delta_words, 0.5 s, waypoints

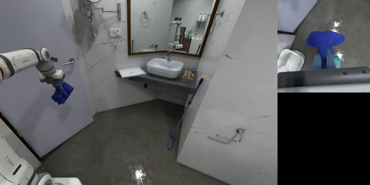R -472 388 600, -4 97 24, 99 0 17, 11. Base. Camera 1434, 2 56 83, 100 -3 0

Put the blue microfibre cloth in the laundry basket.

R down 40 tipaway 0 close 4 B500500500
